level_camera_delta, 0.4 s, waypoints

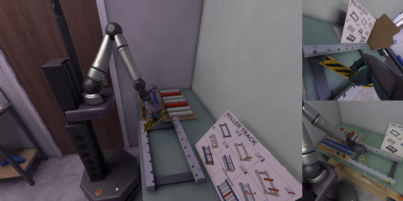R 7 596 698, -1 100 -4, 71 -2 -71, 0, tips 14 40 124, 23 53 126, 6 54 125, -10 43 56, -22 42 51. Base. Camera 745, -2 55 84, 100 3 0

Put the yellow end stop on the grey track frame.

R542501339498538501500t503521491i498489495m500491496r500500500l501499500 B500500500
